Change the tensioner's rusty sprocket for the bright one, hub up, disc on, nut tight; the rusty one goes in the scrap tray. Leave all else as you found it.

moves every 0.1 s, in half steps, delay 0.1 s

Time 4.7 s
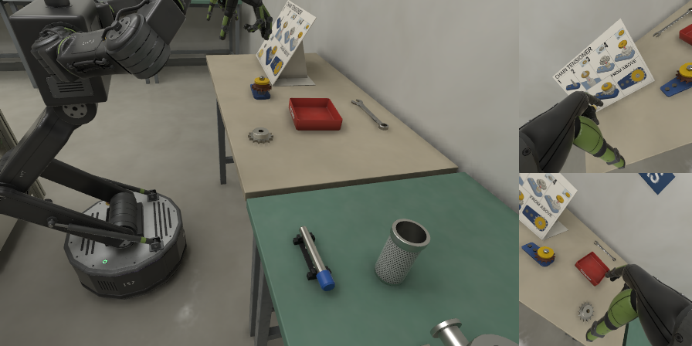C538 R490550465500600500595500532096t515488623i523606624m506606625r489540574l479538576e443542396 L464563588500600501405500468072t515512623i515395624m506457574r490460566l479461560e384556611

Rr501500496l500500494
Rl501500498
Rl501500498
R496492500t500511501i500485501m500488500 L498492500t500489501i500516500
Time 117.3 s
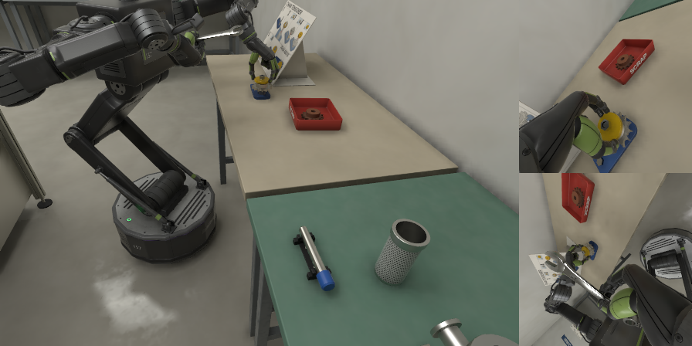C538 R457557476508485599532594512001t515538624i524554626m507554625r490543555l478542550e375562400 L506603528500600500402500522051t515487624i524421625m506421625r490458556l478458550e486545610

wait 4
Lt500493500i500504500m500503500
Lt500499500i500500501m500500501
Lt500502500i500498500m500498500
Lt500504500i500496500m500496500
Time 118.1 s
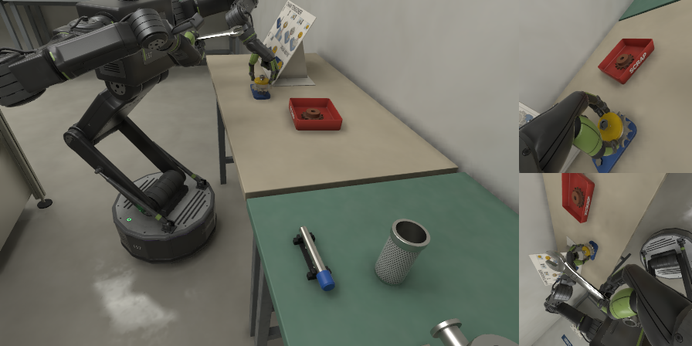C538 R457557476508485599532594512001t516538624i524554626m507554625r490543555l478542550e375562400 L506603528500600500402500522054t515488624i524420626m506420626r490458556l478458550e486545610

hold
hold
Li500498500m500499500r500500503l501502503
Lt500499500m500499500r500501504l501503504
L498490502t500499500r500502507l500501504
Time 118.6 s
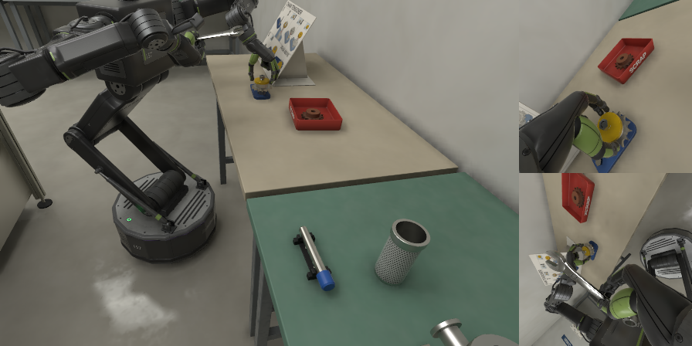C538 R457557476508485599532594512001t516538624i524554626m507554625r490543555l478542550e375562400 L506603528500600500402500522060t515492624i524417626m506417625r490458558l478459552e486545610

L498476502l500501503
L498474502500482500500t500487500i500512500m500512500r500501506l500501505
L498484502500448500500
L498496500500424500500t500488500i500512500m500512500r500500502
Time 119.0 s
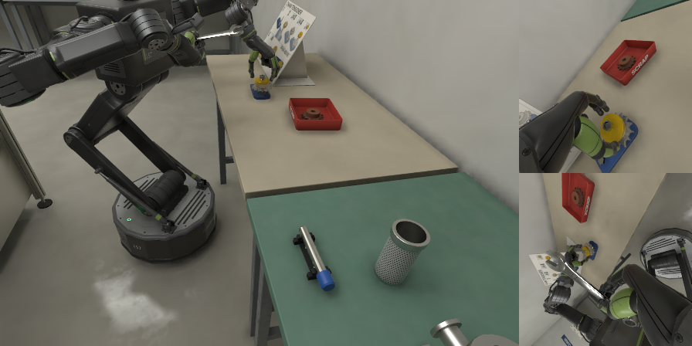C538 R456557476508485599532594512001t516538624i524554626m507554625r490543555l478542550e375562400 L506599528500600500401500512048t515485624i524422626m507422626r490460565l478461558e487543606

L498500500500416500500t500496500i500506500e516482418
L498500500502416502500t500498500i500504500m500504500e504460416
L498498500502416502500t500497500e490436412
L496496502502434500500t500500499i500502500e486444434
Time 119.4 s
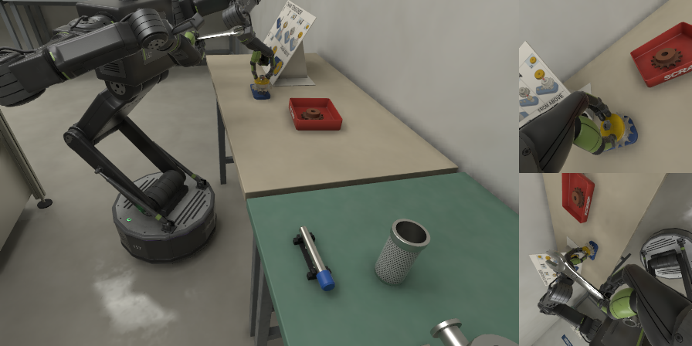C538 R457557475508485599532594512001t516538624i524554626m507554625r490543555l478542550e375562400 L506600528499600500412499452031t515477624i524431626m506431625r490460566l478461559e488535589

L498496502500468498500t500495499i499504499m500503499r500500499
Lt500498500i500501500m500501500r499500500
L500500504500500500500t500497500i500501499m500502499
L500498504i500504500m500504500
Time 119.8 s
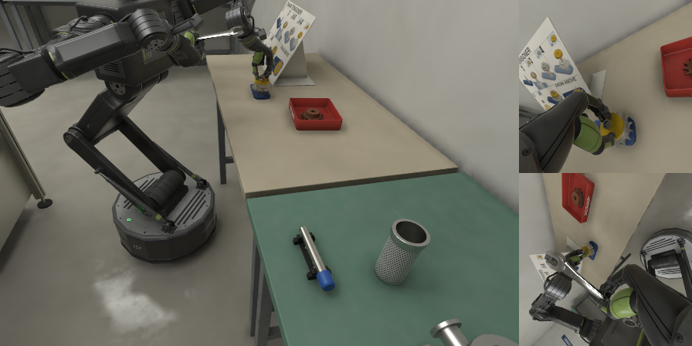C538 R456557475508485599532594512001t516538624i524554626m507554625r490543555l478542550e375562400 L506599528500600500425500434025t515474624i524434625m506433625r490460566l478461559e487531585

L498498502500500500500t500497500
Lm500504501r501500500
Lt500497500i500504500m500504500
Rt501513496m499497499 Lt500497500i500505500m499500500
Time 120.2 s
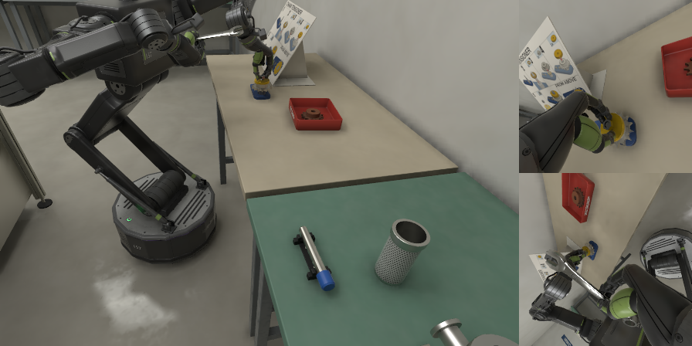C538 R456557475508485599532594512001t516538624i524554626m507554625r490543555l478542550e375562400 L506599528500600500425500434019t515471624i523437625m506437626r490460566l478461559e487531585

Lt500497501i500499500m500499500
Lt500497501i500499500
Lt499496500
Rm500495498 Lt499494500
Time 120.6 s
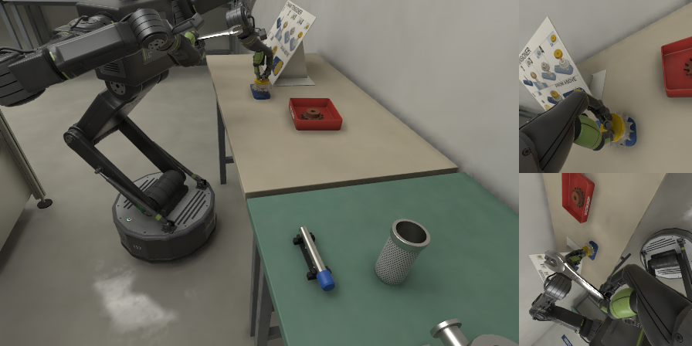C538 R457557475508485599532594512001t515538625i524554626m506555626r490543555l478542550e375562400 L506599528500600500425500434016t516468625i524438626m506436626r490460566l478461559e487531585

Lt500497499i500502499m500502499
Lt500494498i499504499m500504498r500500499l501499499
Lt501491497i499506499m500506498r500500497l501499497
L500498504500522500500t501490497i499505499
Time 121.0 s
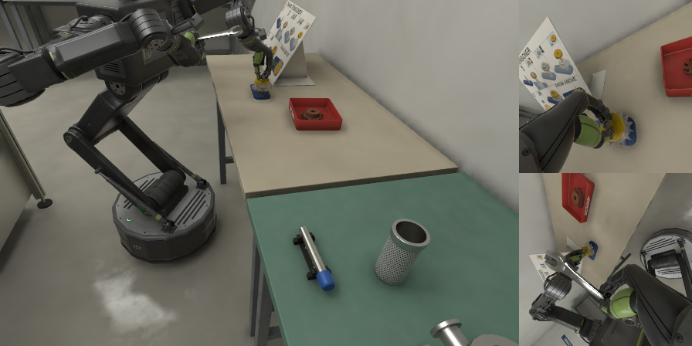C538 R457557475508485599532594512001t515538625i524554626m506554626r490543555l478542550e375562400 L506600528500600500425500434014t515467625i524438625m507437625r490460566l479461559e487531585

L500496504500564500500i499505498r500500497l501500497e494494550
L500496504498594500500t500489497r500500497l500500498
L500496504498602498500l500500498e485508594
L500496502498604498500t500487496i499505499m499505498r500500497l500500498
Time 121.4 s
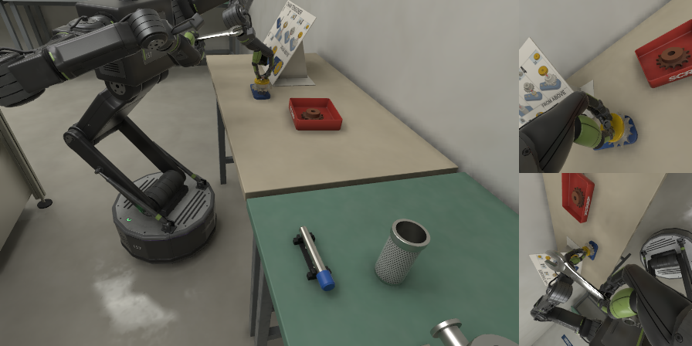C538 R456557475508485599532594512001t515538625i524554626m506554626r490543555l478542550e375562400 L505600528499600500402499478013t516467625i523440625m507438625r491460561l479460555e486532599

L500496502498604498500t500486496r500500497l500499498
L502496502498602500500l500499498e473530592
L502496502498596500500m500505498r499499498l500499498
L502496502498592498500e476516556
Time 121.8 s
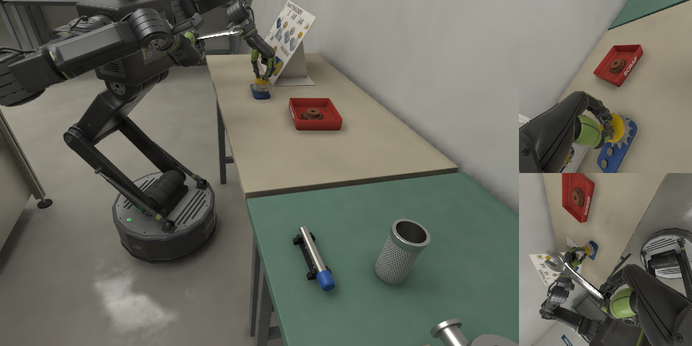C538 R456557476508485599532594512001t515538625i524554626m506554626r490543555l478542550e375562400 L505600528499600501414498551012t516466625i523440625m506439625r491460558l479459553e481538618

L502494500496582498500
L502494500496576500500r500499499l500499499
L502494500498576500500
L502494498498576500500e512546502
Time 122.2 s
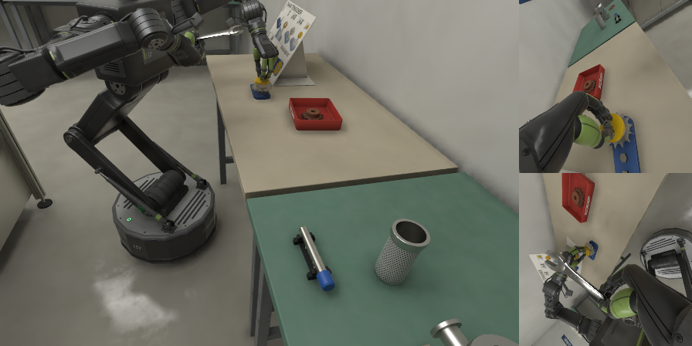C538 R457557476508485599532594512001t515538625i524554626m506554626r490543555l478542550e375562400 L505600529499600501458499591012t516466625i523440625m506439625r490459557l478459551e479542624

L502494498496574500500r500499499e520564492
L502494498498580500500
L502494498498592500500
L500494498498600500500
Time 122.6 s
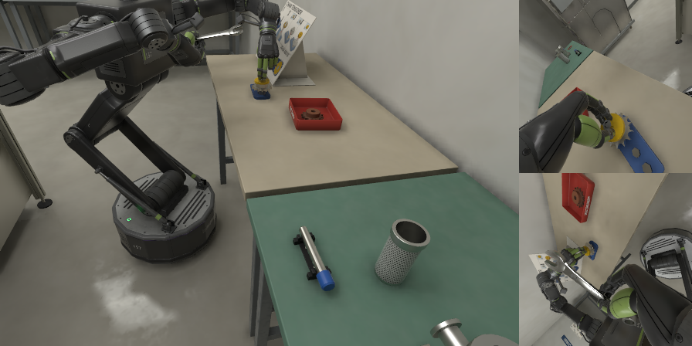C538 R457556476508485599532594512001t515538625i524554626m506554626r490543555l478542550e375562400 L505600529500600501516498599012t517466625i523439626m506439625r490458556l478458551e484553619

L500494496498602500500
L498494496498582502500t498487495r500499500
L498494496498542502500
hold
